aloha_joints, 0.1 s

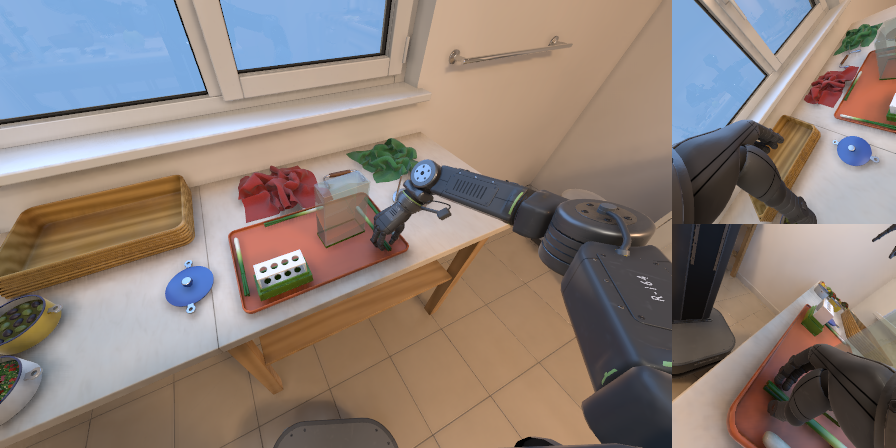R joints 79 36 -96 67 125 -73 -92, 537 -157 16, 0 0 -100, -38 92 0, 20, tips 12 23 104, 20 55 105, 5 56 105, -8 34 55, -18 33 50. L joints 58 121 -32 121 111 -69 13, 337 433 334, 0 0 -100, -100 0 0, 81, tips 13 10 103, 18 -89 104, 3 -90 105, -11 -90 102, -24 -88 86. Torso joints 704. Base. Head -3 47. Camera 132 -2 534, 68 -3 -73, -5 -100 0
[1.010, 2.104, -0.560, 2.118, 1.944, -1.208, 0.235, 1.00, 0.013, 0.010, 0.103, 0.018, -0.089, 0.104, 0.003, -0.090, 0.105, -0.011, -0.090, 0.102, -0.024, -0.088, 0.086, 1.376, 0.623, -1.671, 1.163, 2.178, -1.270, -1.600, 0.25, 0.012, 0.023, 0.104, 0.020, 0.055, 0.105, 0.005, 0.056, 0.105, -0.008, 0.034, 0.055, -0.018, 0.033, 0.050, 0.704, 0.000, 0.000, 0.000, -0.046, 0.819]

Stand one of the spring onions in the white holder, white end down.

[1.009, 2.104, -0.559, 2.118, 1.944, -1.209, 0.235, 1.00, 0.013, 0.010, 0.103, 0.018, -0.089, 0.104, 0.003, -0.090, 0.105, -0.011, -0.090, 0.102, -0.024, -0.088, 0.086, 1.375, 0.623, -1.671, 1.162, 2.178, -1.270, -1.601, 0.20, 0.013, 0.026, 0.104, 0.020, 0.053, 0.105, 0.005, 0.053, 0.105, -0.008, 0.034, 0.055, -0.017, 0.033, 0.049, 0.704, 0.000, 0.000, 0.000, -0.045, 0.819]
